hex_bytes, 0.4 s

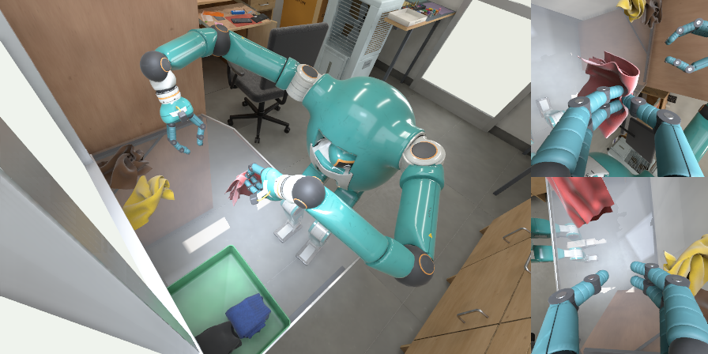R -157 576 562, 33 92 -23, -79 14 -59, 30, tips 0 -24 146, 12 23 147, -12 23 147. L 27 590 455, -52 62 58, -39 -78 49, 0, tips 0 11 144, 12 -3 146, -12 -2 146. Base. Camera 1574, 9 78 62, 99 -12 0

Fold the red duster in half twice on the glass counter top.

800800800800800800C2B8008008008008008008008008007EC7D67DE6C88097F9FFF800800800800800800800800800800800800
